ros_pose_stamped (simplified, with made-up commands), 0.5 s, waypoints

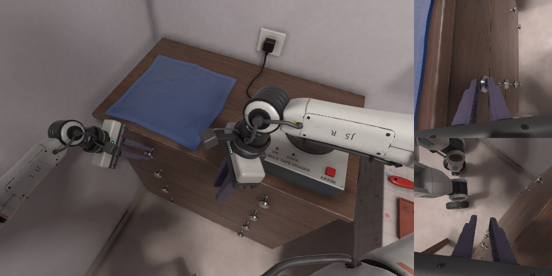R 282 -305 194, -8 28 -96, 96 -22 -14, 24. L 523 -148 62, 5 -56 -83, -76 52 -39, 19. Camera 120 -206 718, 50 -19 -84, -35 -94 1
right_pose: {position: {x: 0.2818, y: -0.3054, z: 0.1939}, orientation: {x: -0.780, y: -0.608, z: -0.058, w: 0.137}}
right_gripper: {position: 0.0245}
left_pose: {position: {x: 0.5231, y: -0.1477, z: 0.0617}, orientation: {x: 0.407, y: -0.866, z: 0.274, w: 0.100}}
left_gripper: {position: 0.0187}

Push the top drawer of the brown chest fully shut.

right_pose: {position: {x: 0.2817, y: -0.3055, z: 0.1938}, orientation: {x: -0.779, y: -0.609, z: -0.063, w: 0.136}}
right_gripper: {position: 0.0605}
left_pose: {position: {x: 0.5234, y: -0.1399, z: 0.0758}, orientation: {x: 0.409, y: -0.862, z: 0.285, w: 0.092}}
left_gripper: {position: 0.0294}
